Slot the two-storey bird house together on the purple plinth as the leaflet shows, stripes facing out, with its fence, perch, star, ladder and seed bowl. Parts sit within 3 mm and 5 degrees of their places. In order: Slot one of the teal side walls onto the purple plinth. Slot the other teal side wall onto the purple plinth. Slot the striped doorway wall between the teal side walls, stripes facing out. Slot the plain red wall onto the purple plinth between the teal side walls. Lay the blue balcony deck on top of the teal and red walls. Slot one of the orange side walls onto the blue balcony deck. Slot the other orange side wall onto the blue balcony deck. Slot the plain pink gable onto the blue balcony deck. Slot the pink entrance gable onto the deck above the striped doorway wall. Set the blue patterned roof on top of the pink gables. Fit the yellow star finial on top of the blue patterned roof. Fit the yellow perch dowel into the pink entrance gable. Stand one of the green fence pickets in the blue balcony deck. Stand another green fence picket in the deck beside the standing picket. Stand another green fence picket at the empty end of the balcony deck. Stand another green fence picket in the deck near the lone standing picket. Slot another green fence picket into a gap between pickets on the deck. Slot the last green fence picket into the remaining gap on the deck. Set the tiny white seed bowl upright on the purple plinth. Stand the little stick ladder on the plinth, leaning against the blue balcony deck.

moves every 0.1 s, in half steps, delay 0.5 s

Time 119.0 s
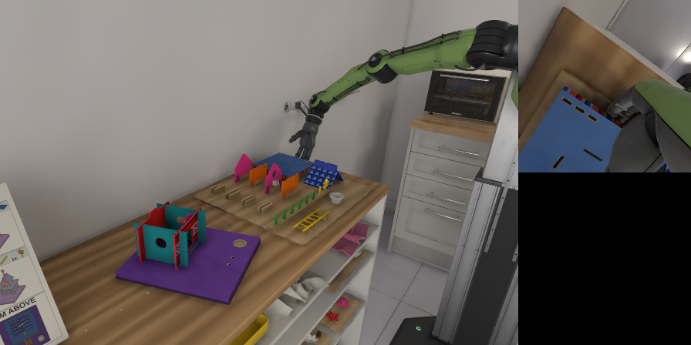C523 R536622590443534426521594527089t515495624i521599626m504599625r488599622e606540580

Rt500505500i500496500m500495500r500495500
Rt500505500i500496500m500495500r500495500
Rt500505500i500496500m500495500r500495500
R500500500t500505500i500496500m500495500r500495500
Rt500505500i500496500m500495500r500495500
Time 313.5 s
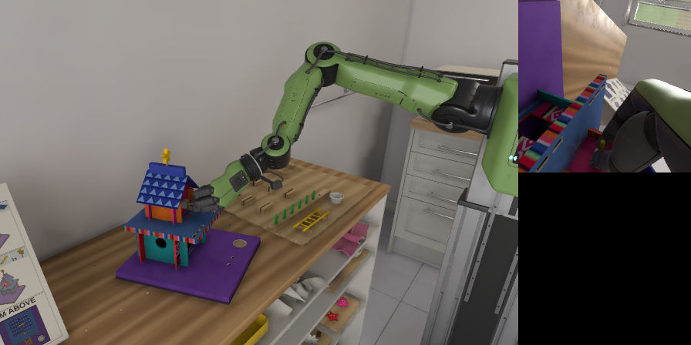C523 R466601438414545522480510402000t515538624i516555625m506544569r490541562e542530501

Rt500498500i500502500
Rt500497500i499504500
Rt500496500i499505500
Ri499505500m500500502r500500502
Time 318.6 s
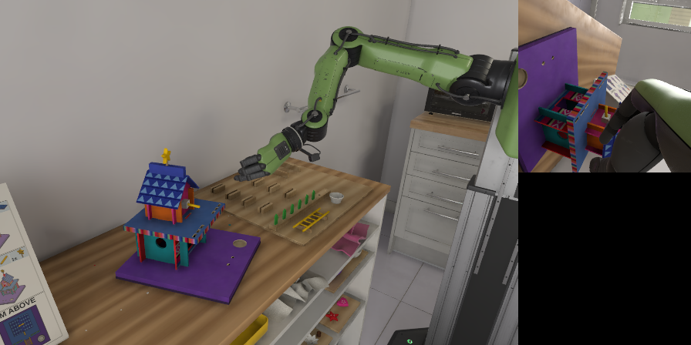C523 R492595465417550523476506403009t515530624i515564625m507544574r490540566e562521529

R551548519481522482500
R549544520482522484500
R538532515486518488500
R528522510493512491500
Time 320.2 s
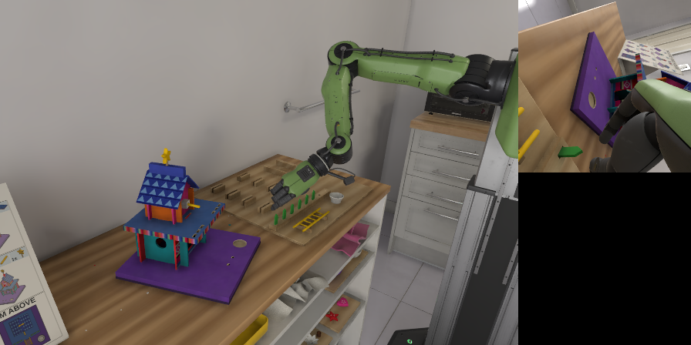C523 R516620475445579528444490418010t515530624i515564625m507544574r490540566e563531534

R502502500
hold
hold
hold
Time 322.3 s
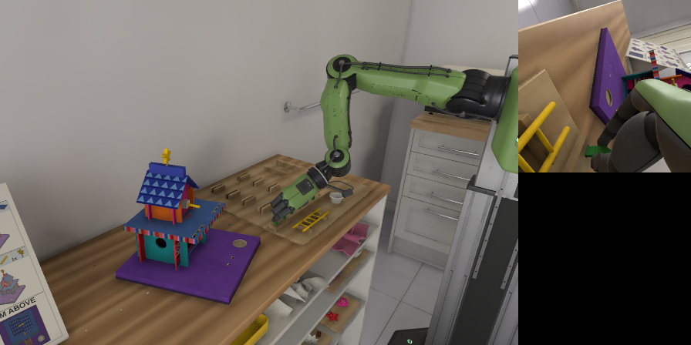C523 R516629475445579528444490418002t515534624i516558626m507544571r490541563e563540534

R502446500e506464511
R502448500e503462508
R500454500e500456498
R498468500e494454489
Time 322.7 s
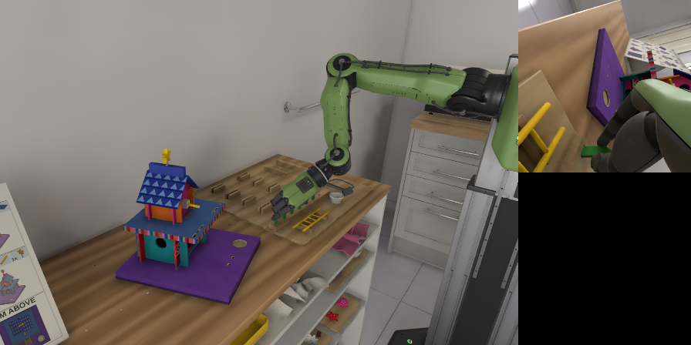C523 R516627475445579528444490418002t515534624i516558626m507544570r490541562e563539534

Re495474491
hold
hold
hold
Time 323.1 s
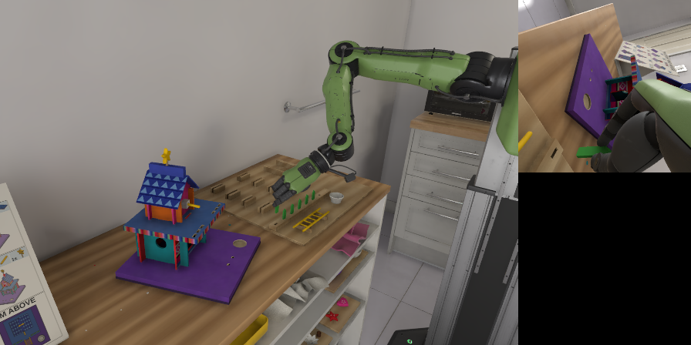C523 R517616474445579527444489418002t515534624i516558626m507544570r490541562e564531536

hold
B501500500
B510500500
B524500500
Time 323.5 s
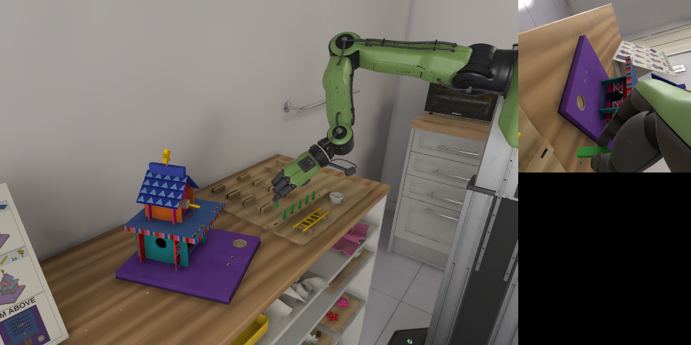C523 R516613475445579528444490418002t515534624i516558626m507544570r490541562e563525535

B539500500
B550500500
B555500500
B555500500
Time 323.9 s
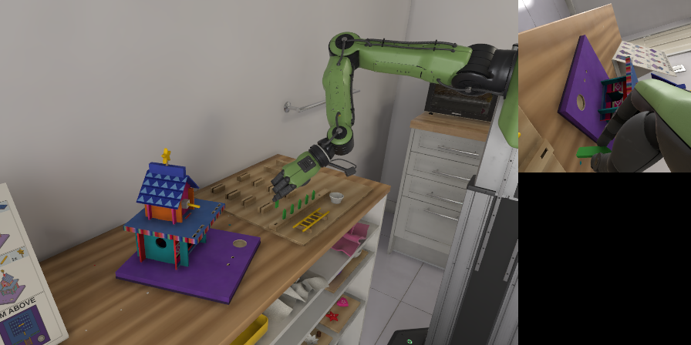C523 R516613474445579528444490418002t515534624i516558626m507544570r490541562e563525534

B549500500
B537500499
B522500499
R505496505
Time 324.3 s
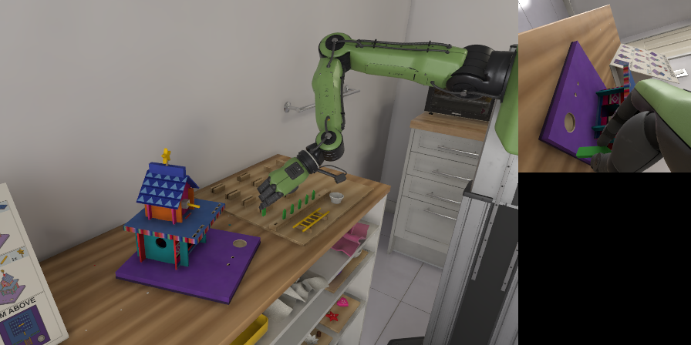C523 R505613460445579527444490418002t515534624i516558626m507544570r490541562e554525523

hold
hold
hold
hold
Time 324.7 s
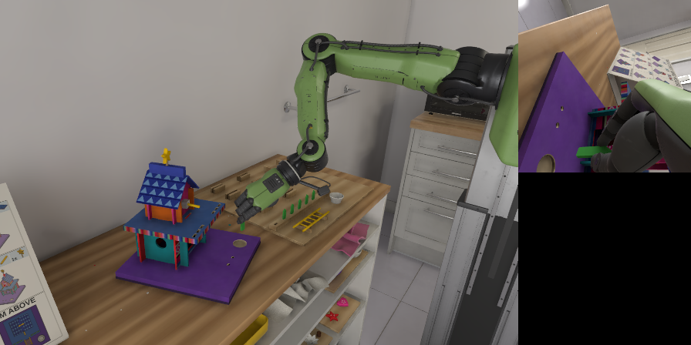C523 R494614444445579528444490418002t515534624i516558626m507544570r490541562e541525506

hold
hold
Rt501503500
hold
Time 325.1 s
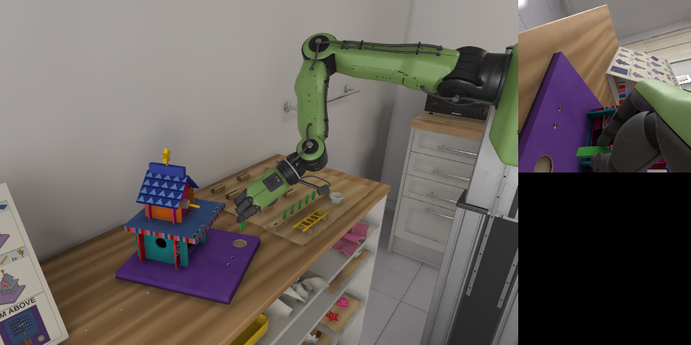C523 R494613445445579528444489418002t515534624i516558626m507544570r490541562e540525504

hold
R488490483494496499500
R477476467486492498500
R467464452479486497500
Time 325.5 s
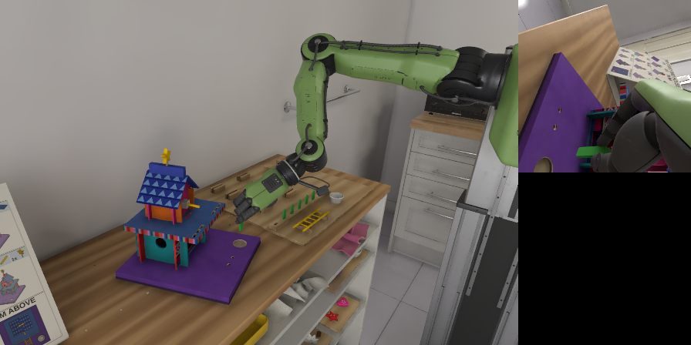C523 R494613444445579528444490418002t515534624i516558626m507544570r490541562e540525504

R458454445479482497500
R452446446482478498500
R451442452488476500500
R454452470500474502500
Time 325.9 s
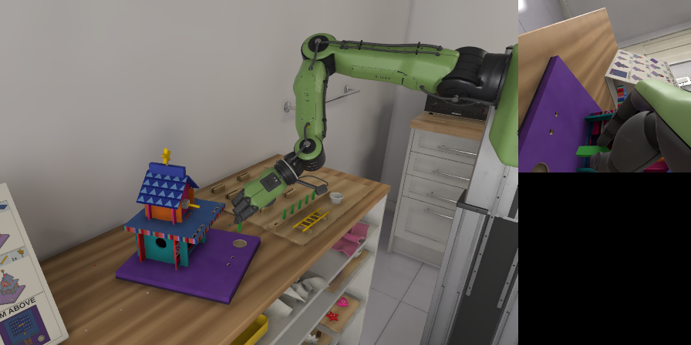C523 R492612442445580524445487417002t515534625i516558626m507544570r490541562e540525505

R459464483511474505500
R467482494519478506500
R476498501523484507500
R484504502519488508500
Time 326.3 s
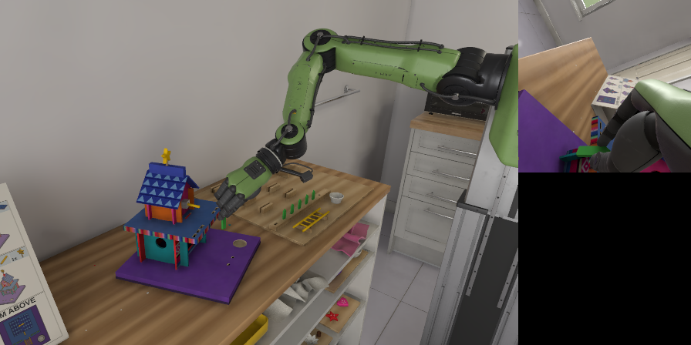C523 R483602430445583505457477413002t515534625i516558626m507544570r490541562e541522504

R492504501513492504500
R496504503506498503500
hold
R500500500500500500500
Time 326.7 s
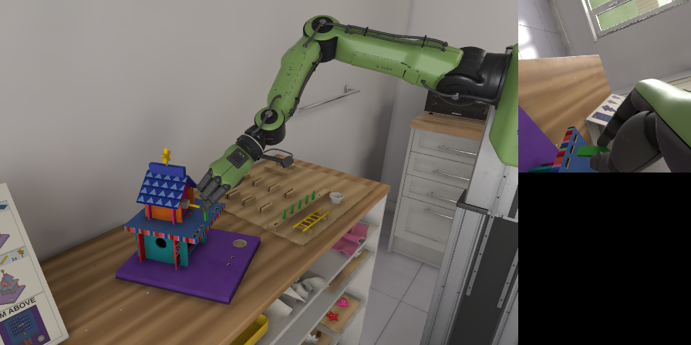C523 R475595427442581503473485405002t515534625i516558626m507544570r490541562e539514498

hold
hold
R502504498504498499500
R504508497506498501500
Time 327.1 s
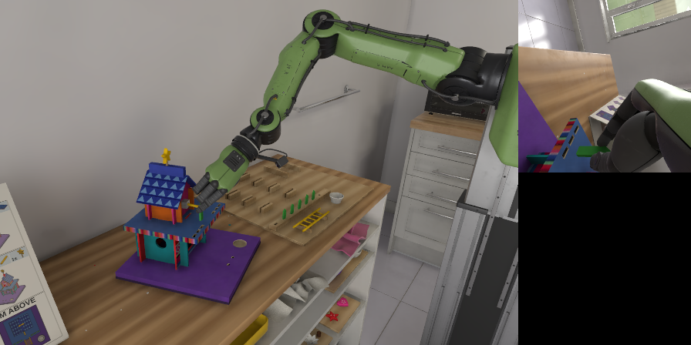C523 R473596427439579508478492403002t515534625i516558626m507544570r490541562e538511493

hold
hold
hold
R498502502502500500500
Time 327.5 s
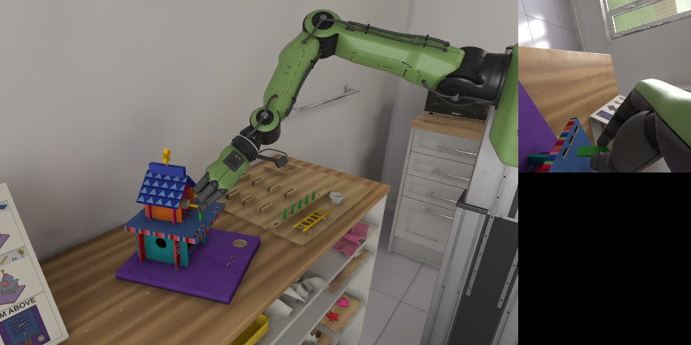C523 R473596427439579507478492403002t515534625i516558626m507544570r490541562e538511493

hold
hold
hold
hold
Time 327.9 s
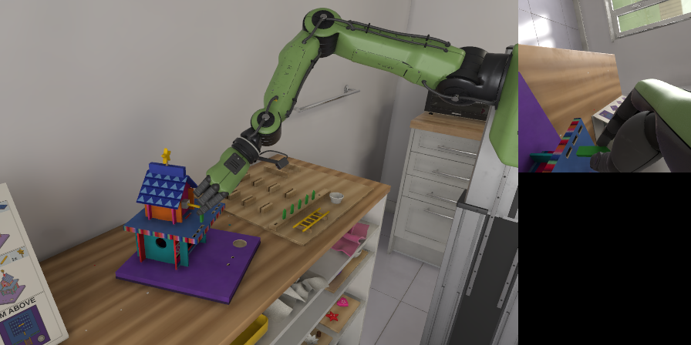C523 R473597427439579509479495402002t515534625i516558626m507544570r490541562e537510491

hold
R500502500
R500508500e500510500
R500518500e500520502
R500524500e500524500
R500516498e500516500
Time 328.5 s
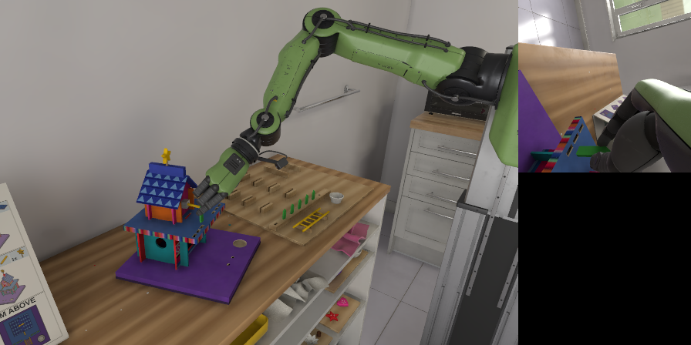C523 R473598428439579510479496402002t515534625i516558626m507544570r490541562e537510491

hold
hold
hold
hold
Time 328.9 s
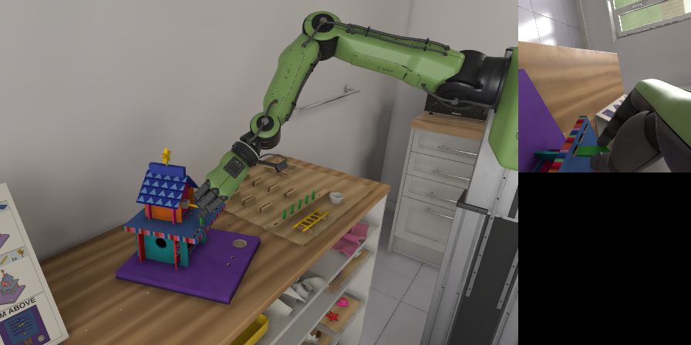C523 R473600428439579510479496402002t515534625i516558626m507544570r490541562e537512491

hold
R500502500
R500506500e500506500
R500508500e500510502
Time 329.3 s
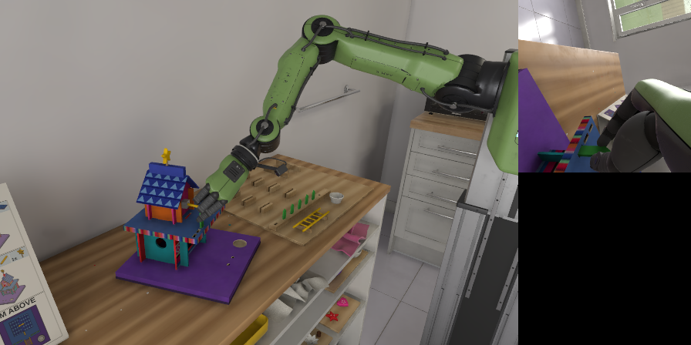C523 R473602427439578510479496402002t515534625i516558626m507544570r490541562e537514491

hold
hold
hold
Rt500503499i500498499
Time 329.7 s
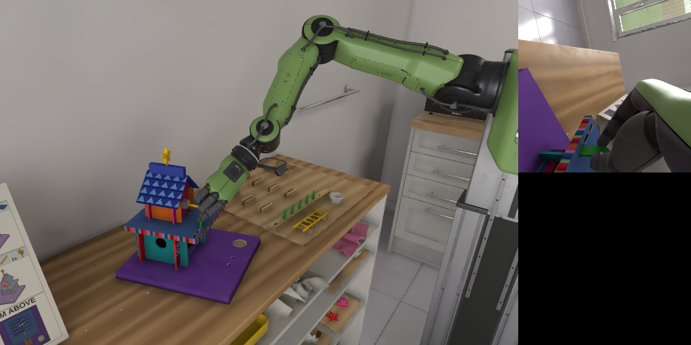C523 R473602427439579510479496402002t515534625i516558626m507544570r490541562e537514491

Rt500501500i500499500
Rt500499500i500501500
Rt500498500i500502500
Rt500497500i500503500
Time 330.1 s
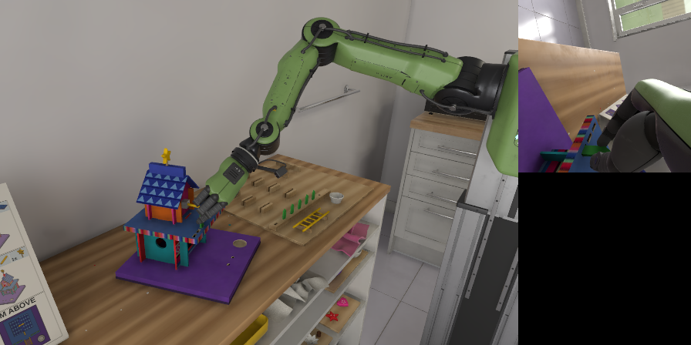C523 R473603428439579510479496402002t515534625i516558626m507544570r490541562e537515491

Rt500496500i499504500
Rt500498500m500500501r500500501
Rm500500502r500499502
Rr500499503
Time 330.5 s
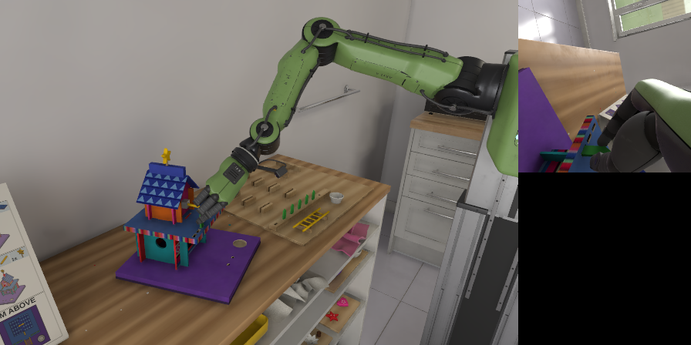C523 R473603428439579510479496402003t515533625i516559626m507544570r490541562e537515491

Rm500500502
hold
Rm500500502r500500501
hold
hold
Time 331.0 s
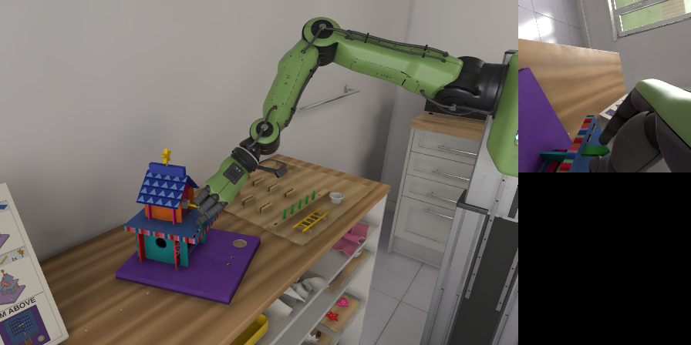C523 R473603428439579510479496402009t515530625i515563626m507544572r490541564e537515491

R502492500e500492500
R502476500e500476500
R502460500e500462502
R502450500e501458504
R502450500e501456504
R500460500e500458498
R500474500e500472498
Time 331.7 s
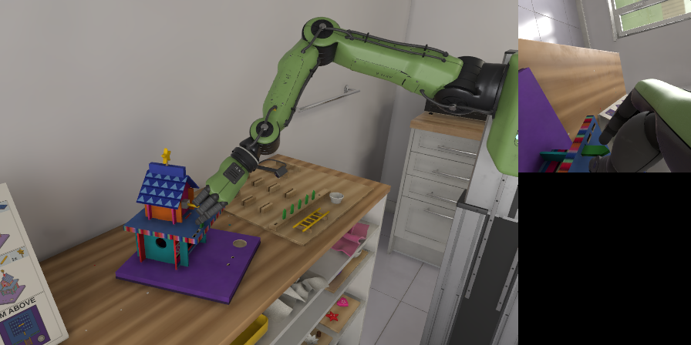C523 R473602428439579510479496402009t515530625i515563626m507544574r490540566e537515491

hold
R500500500
hold
hold
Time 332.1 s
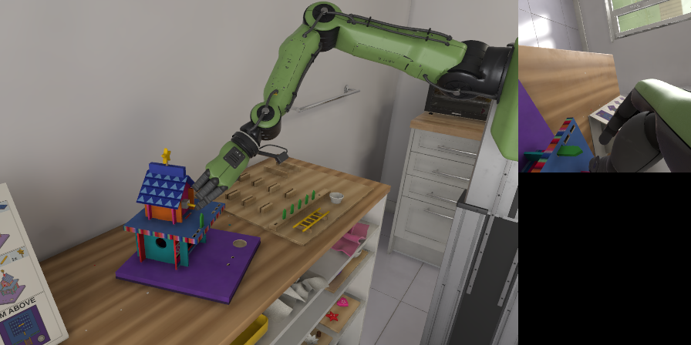C523 R473593427439578509479495402009t515530625i515563626m507544574r490540566e537506491

hold
B497500500
B487500500
B473500500
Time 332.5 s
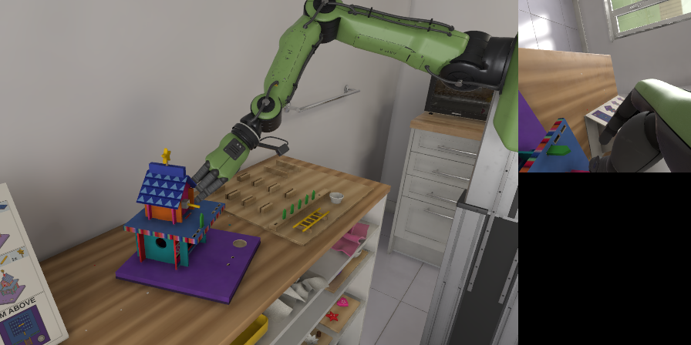C523 R473590427439579510479496402009t515530625i515563626m507544574r490540566e537502491

B459500500
B449500500
B443500500
B442500500
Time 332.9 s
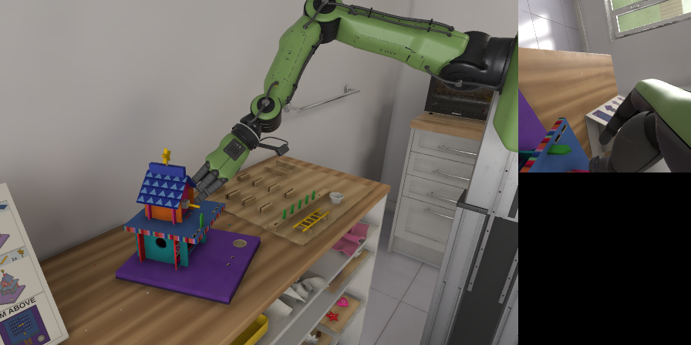C523 R473590428439579510479496402009t515530625i515563626m507544574r490540566e537502491

B446500501
B453500501
B465500500
B480500500
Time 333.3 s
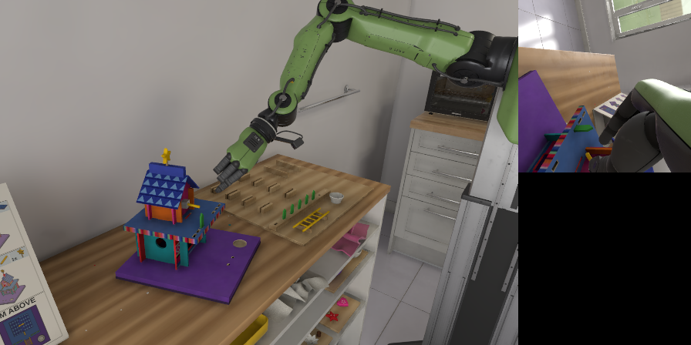C523 R484590443439579510479496402009t515530625i515563626m507544574r490540566e547502504

hold
hold
hold
hold
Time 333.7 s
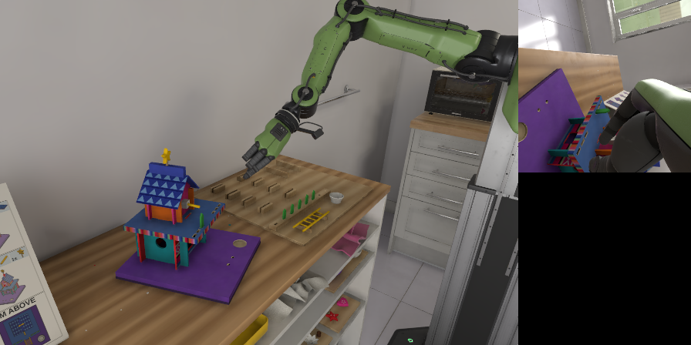C523 R498589461439578510479496402009t515530625i515563626m507544574r490540566e561502522

hold
hold
hold
hold
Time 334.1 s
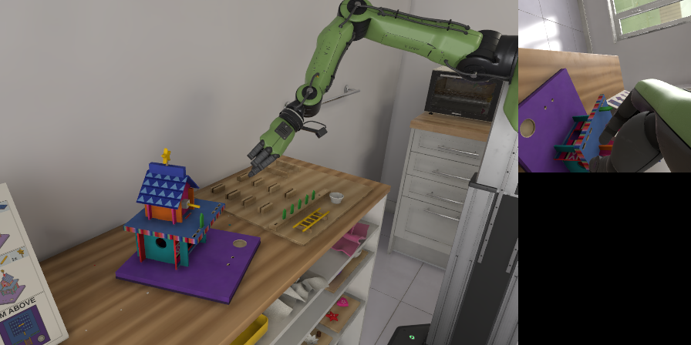C523 R499590463439579510479496402009t515530625i515563626m507544574r490540566e564502527

hold
hold
R512514513498506498500t500499500i500501500
R522532525496514497500
